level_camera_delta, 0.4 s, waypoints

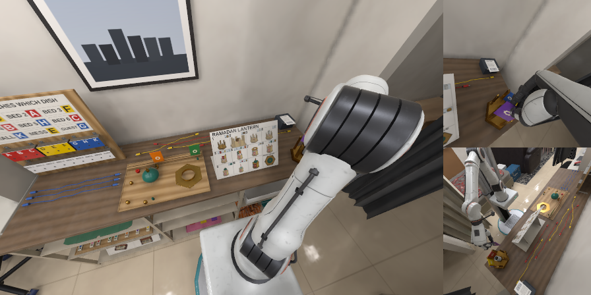R 494 516 595, 0 100 3, 61 -2 79, 0, tips 21 56 176, 33 74 178, 9 75 177, -15 61 80, -31 59 72. Base. Head -15 48. Camera 1597, 0 74 67, 100 0 0

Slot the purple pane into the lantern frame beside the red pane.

R539534501501504498501t504523492i497487494m499491495r500501500l501500500 E500500
